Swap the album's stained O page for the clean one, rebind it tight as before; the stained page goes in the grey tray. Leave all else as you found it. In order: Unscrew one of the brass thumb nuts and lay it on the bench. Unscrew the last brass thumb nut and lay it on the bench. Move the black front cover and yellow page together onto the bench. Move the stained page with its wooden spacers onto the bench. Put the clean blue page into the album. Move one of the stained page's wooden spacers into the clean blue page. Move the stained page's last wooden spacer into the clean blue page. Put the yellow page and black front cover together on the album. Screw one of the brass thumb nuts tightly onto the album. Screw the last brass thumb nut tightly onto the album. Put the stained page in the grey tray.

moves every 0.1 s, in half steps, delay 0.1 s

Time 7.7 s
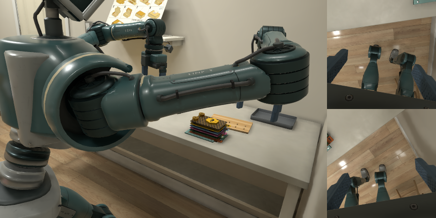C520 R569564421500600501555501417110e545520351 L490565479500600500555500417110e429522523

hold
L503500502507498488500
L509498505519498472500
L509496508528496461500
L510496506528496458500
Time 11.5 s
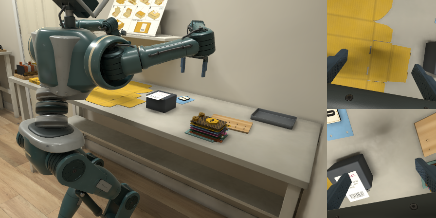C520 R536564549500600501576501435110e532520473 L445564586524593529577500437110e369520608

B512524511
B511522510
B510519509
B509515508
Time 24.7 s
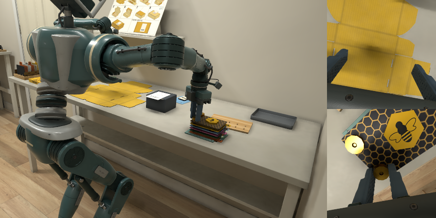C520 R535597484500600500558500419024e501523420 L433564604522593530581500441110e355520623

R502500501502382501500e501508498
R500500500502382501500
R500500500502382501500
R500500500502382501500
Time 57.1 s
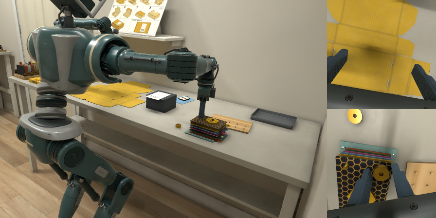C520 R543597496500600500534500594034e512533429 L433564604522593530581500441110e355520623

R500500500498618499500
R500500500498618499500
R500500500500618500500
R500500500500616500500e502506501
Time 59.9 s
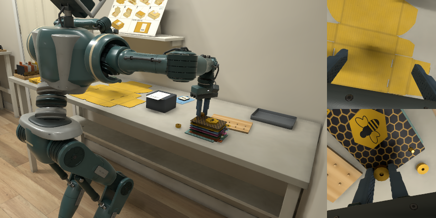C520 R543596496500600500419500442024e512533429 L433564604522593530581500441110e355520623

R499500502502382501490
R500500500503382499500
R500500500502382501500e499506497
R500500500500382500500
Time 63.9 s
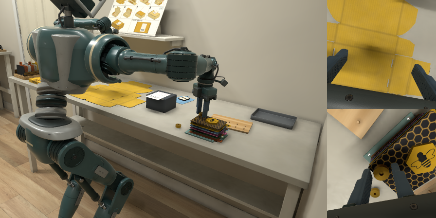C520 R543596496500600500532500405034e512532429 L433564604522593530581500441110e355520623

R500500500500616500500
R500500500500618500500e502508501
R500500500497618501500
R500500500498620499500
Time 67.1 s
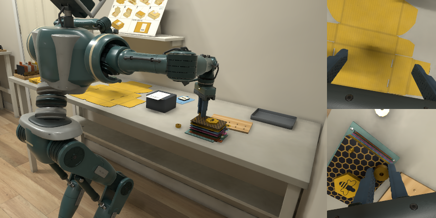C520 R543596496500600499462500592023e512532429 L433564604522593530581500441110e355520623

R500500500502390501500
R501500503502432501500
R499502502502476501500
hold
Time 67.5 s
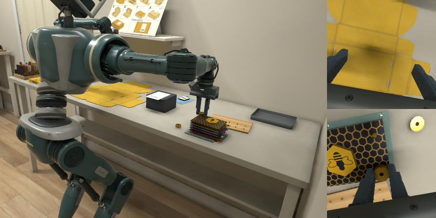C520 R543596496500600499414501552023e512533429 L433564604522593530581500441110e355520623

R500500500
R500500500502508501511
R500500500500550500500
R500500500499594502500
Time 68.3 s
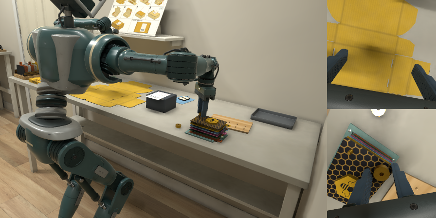C520 R543596496500600500489500599034e512533429 L433564604522593530581500441110e355520623

R500500500498618499500
R500500500500618500500
R500500500500618500500
R500500500498618499500
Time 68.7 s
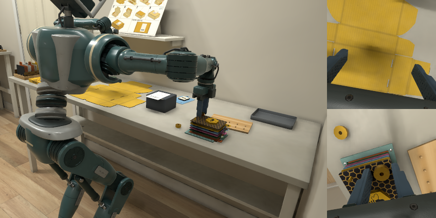C520 R543596496500600500571500570034e512533429 L433564604522593530581500441110e355520623

R500500500498618499500
R500500500500618500500e499506497
R500500500500616500500
R500500500498616499500
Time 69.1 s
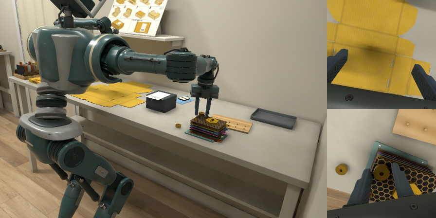C520 R543596496500600500599500488034e512533429 L433564604522593530581500441110e355520623

R500500500497618501500
R500500500500618500500
R500500500500616500500
R500500500500618500500
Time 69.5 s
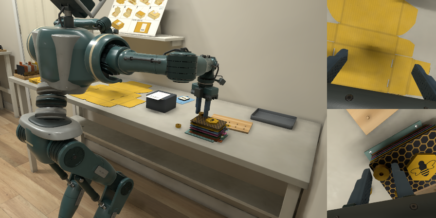C520 R543596496500600500553500415034e512533429 L433564604522593530581500441110e355520623

R500500500498618499500
R500500500498618499500
R500500500500618500500
R500500500500618500500
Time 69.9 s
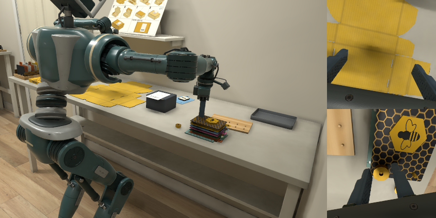C520 R543596496500600500466500406034e512533429 L433564604522593530581500441110e355520623

R500500500500616500500
R500500500498616499500
R500500500498618499500
R499500502500602500484
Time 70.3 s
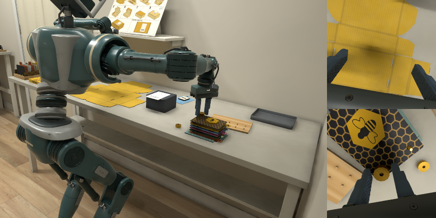C520 R543596496500600500406500467034e512532429 L433564604522593530581500441110e355520623

R500500500500518500500e502508501
R500500500500430500500
R500500500502390501500
R500500500502382501500
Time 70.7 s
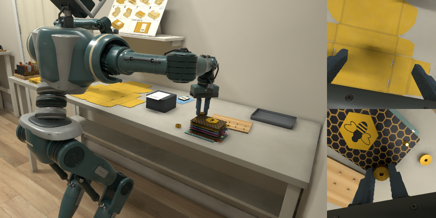C520 R543596496500600500408500461024e512533429 L433564604522593530581500441110e355520623

R500500500502382501500
R500500500502384501492
R500500500502382501500
R500500500502382501500
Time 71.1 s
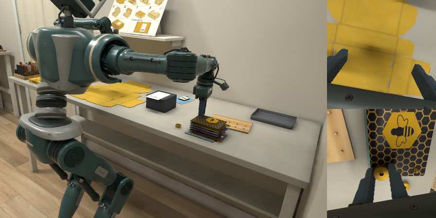C520 R543596496500600500473500404023e512533429 L433564604522593530581500441110e355520623

R500500500502382501500
R500500500502382501500
R500500500502382501500
R500500500502384501500
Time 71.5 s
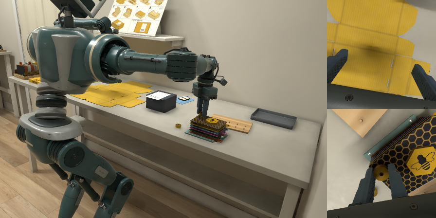C520 R543596496500600499558499419023e512533429 L433564604522593530581500441110e355520623

R500500500502382501500
R500500500502382501500
R500502500502382501500e502508501
R500502500501382503500
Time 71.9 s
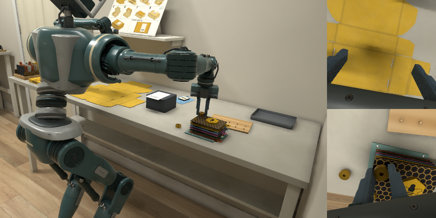C520 R543596496501600500600499495023e512532429 L433564604522593530581500441110e355520623

R500500500501382503500
R500500500502384501500
R500500500502384501500
R500500500502382501500
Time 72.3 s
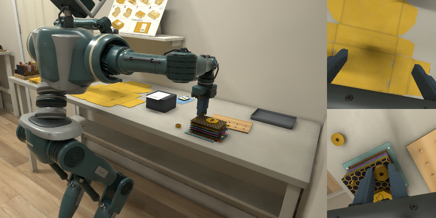C520 R543596496500600500567500575023e512533429 L433564604522593530581500441110e355520623

R500500500502382501500
R500500500500382500500
R500500500500382500500
R500500500502382501500
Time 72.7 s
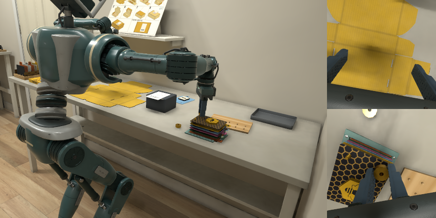C520 R543596496500600500484500599023e512533429 L433564604522593530581500441110e355520623

R500500500502382501500
R500500500502398501511
R500502500499480502500
R500502500499570502500
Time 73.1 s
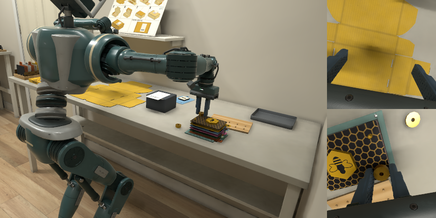C520 R543596496500600500421500561031e511533429 L433564604522593530581500441110e355520623

R499500502500610500500
R500498500500618500500e499506497
R500500500498618499500
R502500501498618499500
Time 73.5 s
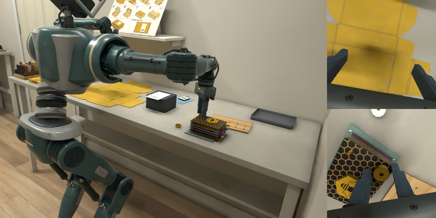C520 R543596496500600500490500599034e512533429 L433564604522593530581500441110e355520623

R500500500498618499500
R500500500498618499500
R500500500500616500500
R500500500500616500500
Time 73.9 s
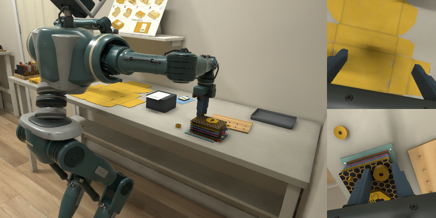C520 R543596496500600500571500570034e512533429 L433564604522593530581500441110e355520623

R500500500498618499500
R500500500498618499500
R500500500500618500500
R500500500500618500500
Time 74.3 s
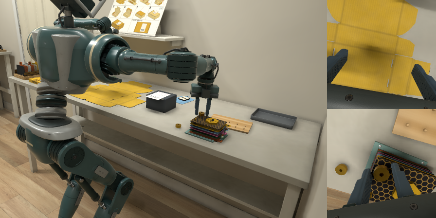C520 R543596496500600500599500489034e512533429 L433564604522593530581500441110e355520623

R500500500500618500500
R500500500500618500500
R500500500498620499500
R500500500497618501500
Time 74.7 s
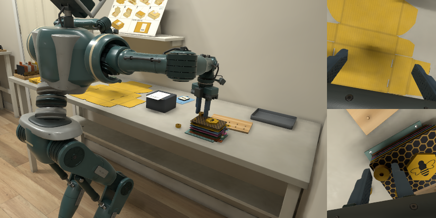C520 R544596496500600500553500415034e512532429 L433564604522593530581500441110e355520623

R500500500500616500500e502508501
R500500500500616500500
R500500500500618500500
R498500499498618499500
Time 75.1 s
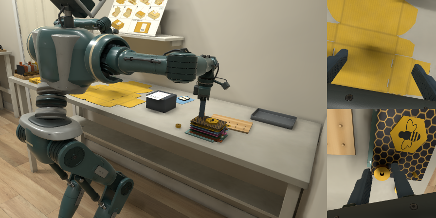C520 R543596496500600500467500406034e512533429 L433564604522593530581500441110e355520623

R498500499498618499500
R500500500500618500500
R502500501500618500500
R500500500498610499500
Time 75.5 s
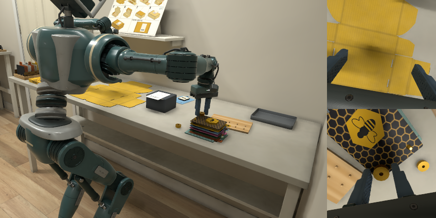C520 R543596496500600500406500467034e512533429 L433564604522593530581500441110e355520623

R500500500498568499500
R500500500500524500500
hold
hold
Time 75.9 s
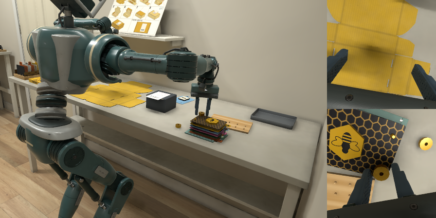C520 R543596496500600500400500509034e512533429 L433564604522593530581500441110e355520623

R500500500500450500484
R500498500502400501500
R500498500502384501500
R500500500502384501500
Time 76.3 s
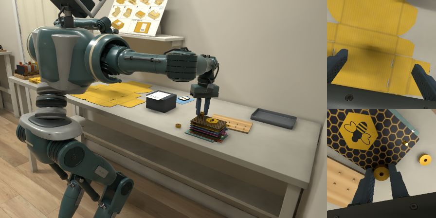C520 R543596496500600500408500462025e512533429 L433564604522593530581500441110e355520623

R500500500502380501500
R500500500502380501500
R500500500501384498490
R500500500501382498500e500504500
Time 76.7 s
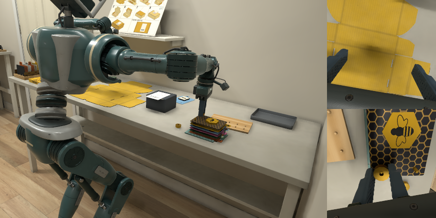C520 R543596496500600500473500404024e512532429 L433564604522593530581500441110e355520623

R500500500502382501500
R500500500502382501500
R500500500502384501500
R500500500502382501500
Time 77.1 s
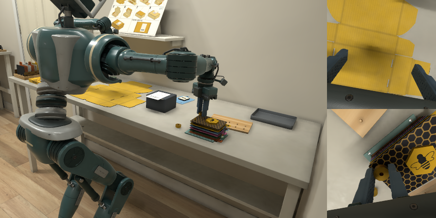C520 R543596496500600500558500419024e511533429 L433564604522593530581500441110e355521623

R500500500502382501500
R500500500500382500500
R500500500500382500500
R500500500502382501500
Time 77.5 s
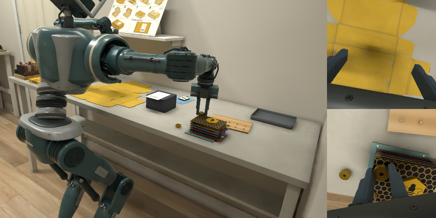C520 R543596496500600500600500494024e511532429 L433564604522593530581500441110e355521623

R500500500502380501500
R500500500500382500500
R499500502500384500500e503510502
R499500502500382500500
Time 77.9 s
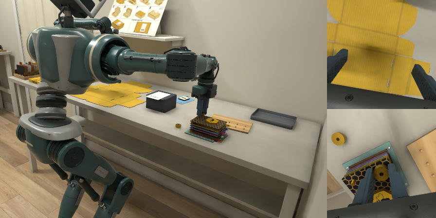C520 R543596495500600500567500575024e512532429 L433564604522593530581500441110e355521623

R502500501502382501500
R500500500502382501500
R500500500502382501500
R500500500500382500500
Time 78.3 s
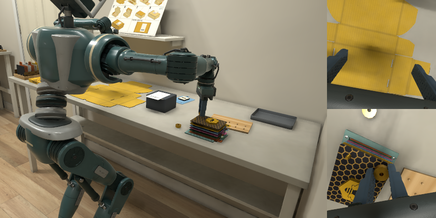C520 R543596496500600500484500599023e512533429 L433564604522593530581500441110e355520623

R500500500502382501500
R500498500502390501500
R500494500503432499500
R500490500500476500500
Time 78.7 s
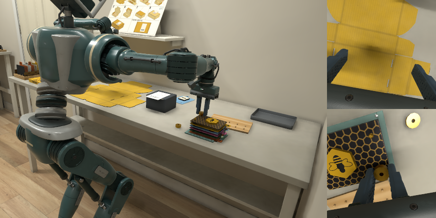C520 R543595496500600500416500555023e512533429 L433564604522593530581500441110e355520623

R500492500500496500500
hold
hold
R496482502500506500500
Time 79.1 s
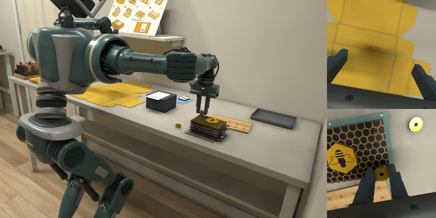C520 R543594496500600500414500551023e512533429 L433564604522593530581500441110e355520623

R489468507500514500500
R467478524500534500500
R445500541498554499500
R443528543498566499500
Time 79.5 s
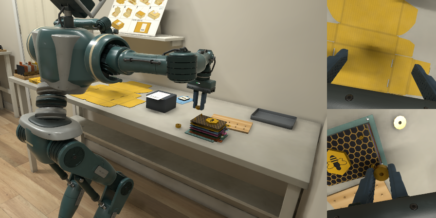C520 R538590499500600500425500567023e512533429 L433564604522593530581500441110e355520623

R450550535500572500500
R467568524500572500500
R480578514500566500500
R490566505500548500500
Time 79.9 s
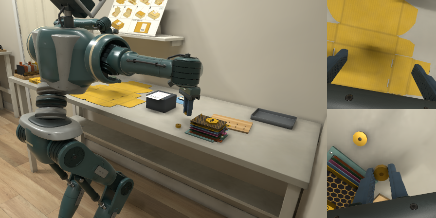C520 R529602506500600499469501595023e515538433 L433564604522593530581500441110e355520623

R495544501500528500500
R497522501500512500500
R500508500500504500513
hold
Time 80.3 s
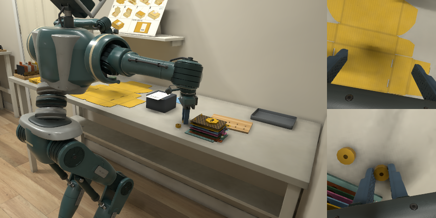C520 R528611507500600499488501599023e517540435 L433564604522593530581500441110e355520623

hold
R500498500
hold
hold
hold
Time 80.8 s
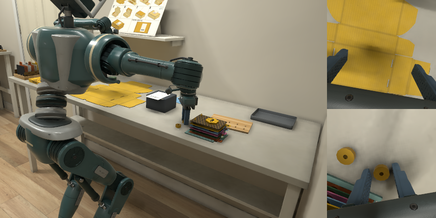C520 R528611507500600500488500599036e517540435 L433564604522593530581500441110e355520623

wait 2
R501480498
R503460499
R502450501
R500446500500502500540
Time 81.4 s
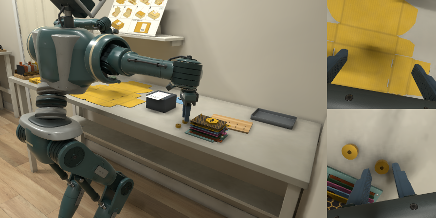C520 R528605507500600500488500599036e516539434 L433564604522593530581500441110e355520623

R503442495500512500540
R512442484500528500540
R532458463500544500540
R549480443499556502540e469472462
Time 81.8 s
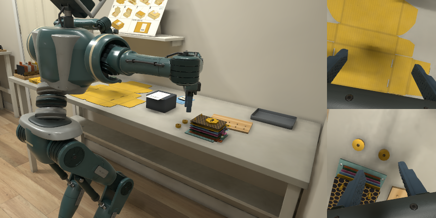C520 R530593504500600500503500600061e514536432 L433564604522593530581500441110e355520623

R557494429499566502540e465472462
R558500428500564500535e466472468
R548504440498552499500
R535508458498536499500
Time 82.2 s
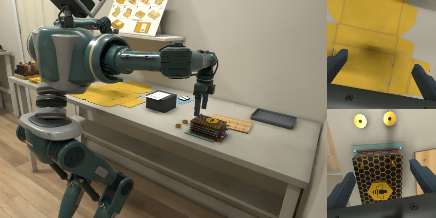C520 R542591489500600500548500588097e507529425 L433564604522593530581500441110e355520623

R518508478498518499500
R505504491
hold
hold
R499520502500498500500
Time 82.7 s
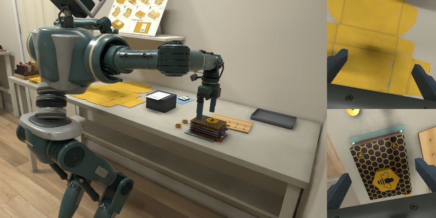C520 R545592485500600500558500581110e506528423 L433564604522593530581500441110e355520623

R499538502
R501540503
R499532502500500500478
R500520500
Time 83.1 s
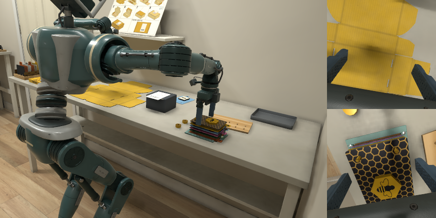C520 R546598485500600500558500582110e507528424 L433564604522593530581500441110e355520623

R500508500
R500502500
hold
hold
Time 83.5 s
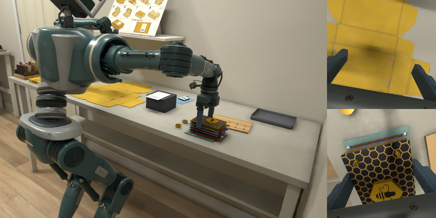C520 R545601485500600499558501582095e507529424 L433564604522593530581500441110e355520623

hold
R500500500502500501490
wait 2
R500482500
R500464500
